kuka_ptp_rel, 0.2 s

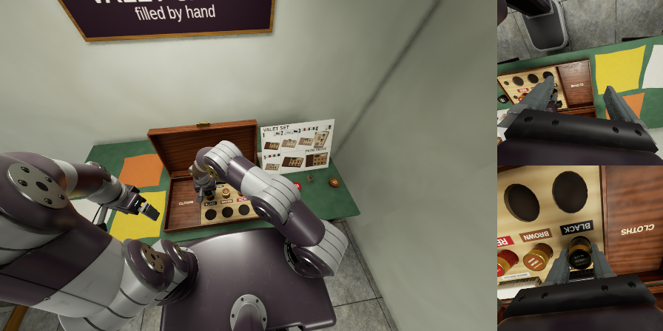R joints -43 61 13 73 0 32 43, 411 141 884, 1 1 -100, -1 100 1, 41. L joints 35 -12 21 131 0 39 -55, 250 322 1125, 1 1 -100, 34 94 1, 94. Torso joints 806. Base. Head -8 55. Camera 13 -8 1671, 57 -8 -82, -14 -99 0

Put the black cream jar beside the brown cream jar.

R: PTP_REL {A1 -0.02, A2 0.55, A3 0.11, A4 -0.35, A5 -0.01, A6 -0.31, A7 0.02}
R: GRIP(36.1)
